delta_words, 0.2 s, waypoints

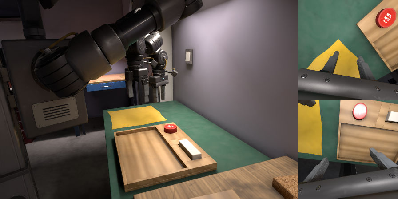R -61 196 755, 0 100 0, 59 0 -81, 110. L 40 255 920, -1 100 -1, -62 -1 -79, 50. Base. Camera 393, -2 27 96, 100 6 0

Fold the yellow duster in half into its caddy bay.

R left 1 down 5 away 6 cw 4 close 40 L left 7 down 2 away 10 cw 1 B500500500
